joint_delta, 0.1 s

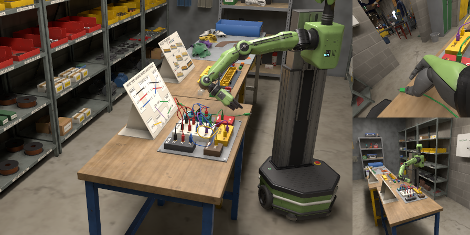R joints -52 83 41 91 116, 218 -569 866, -10 79 -60, 99 6 -9, 13, tips 15 27 125, 15 66 126, 6 44 74, -10 40 66. Torso joints 633. Base. Camera 2138 -1386 1676, -89 22 -40, 23 97 1

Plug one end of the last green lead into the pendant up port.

R501491512488465499t500499500i500500500m500500500r500499500 B500500500
